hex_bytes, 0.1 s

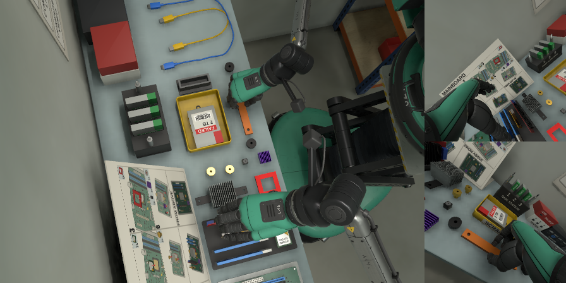R 135 1011 370, -2 100 -1, -97 -2 -24, 7, tips 15 29 124, 16 60 126, 6 43 73, -10 40 64, -21 40 58. L 121 779 71, 0 100 0, 99 0 14, 96, tips 15 12 123, 21 -106 124, 4 -106 125, -12 -107 122, -28 -104 102. Base. Camera 1026, 6 96 26, 100 -6 0

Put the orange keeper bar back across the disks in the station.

7FF8037E1800800800FFF8008008008027F17FA8018037E98008017E87FD8007F2800800800800800800000800800800800800800800800800800800800800800800800800800
